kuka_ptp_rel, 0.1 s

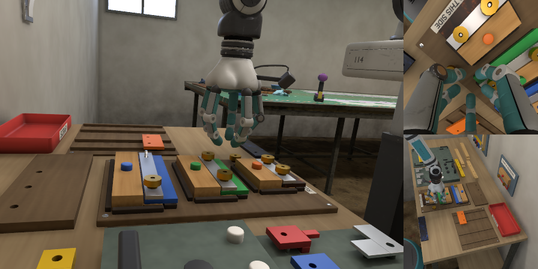R joints -1 30 125 1 25 6, 480 7 62, 0 0 -100, 100 -10 0, 38, tips 0 -27 147, 25 -9 147, 16 21 147, -16 22 146, -25 -9 147. Torso joints 782. Base. Camera 672 543 195, -24 -94 -23, -97 23 8

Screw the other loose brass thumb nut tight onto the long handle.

PTP_REL {A1 1.27, A2 -0.68, A3 1.58, A4 -0.27, A5 -0.85, A6 -8.41}
